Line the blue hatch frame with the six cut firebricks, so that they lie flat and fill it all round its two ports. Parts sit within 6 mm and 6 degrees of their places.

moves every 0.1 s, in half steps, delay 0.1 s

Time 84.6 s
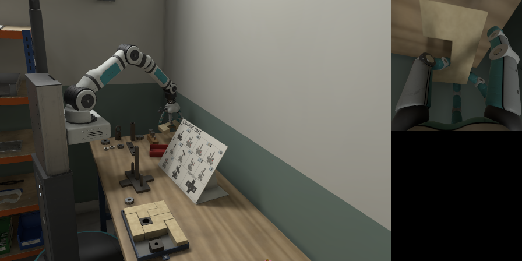C520 R476666735517596522522475594048t500469646i589471645m520526646r482526646l411471645e414546655

R531400435508504490500
R527400421500504496500
R518406406496504499500m486484490r512485492
R509414397496504499500
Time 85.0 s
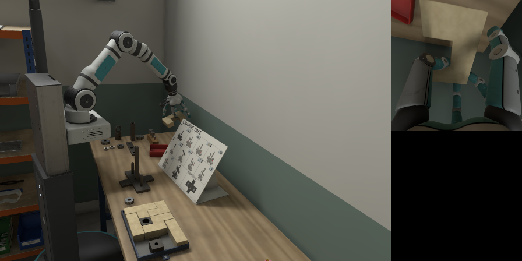C520 R482645719523594524523470593048t500469646i589471645m520526646r482526646l411471645e408531641

R499424389496504499500
R491436381494506500500
R486444377494506500500
R485452375494504498500
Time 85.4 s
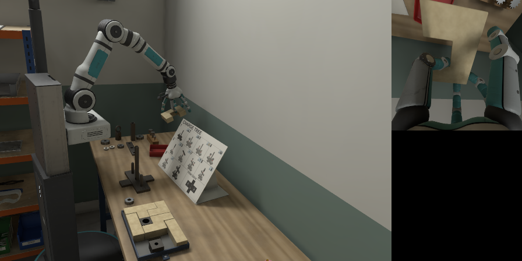C520 R481631694525594521526472592048t500469646i589471645m519526646r481526646l411471645e398519624

R482458372494504498500
R480464371494506500500
R478468370494506500500
R479472368492504499500
